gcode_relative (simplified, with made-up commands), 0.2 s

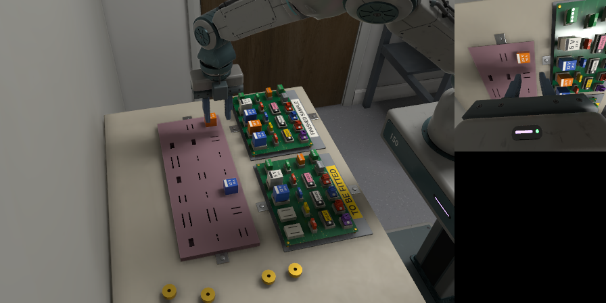R 562 -206 57, 0 1 -100, -100 0 0, 38. Base. Camera 711 566 730, -15 -69 -71, -98 22 0

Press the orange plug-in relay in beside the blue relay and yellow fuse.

G91 G1 X7.4 Y-23.1 Z-6.9
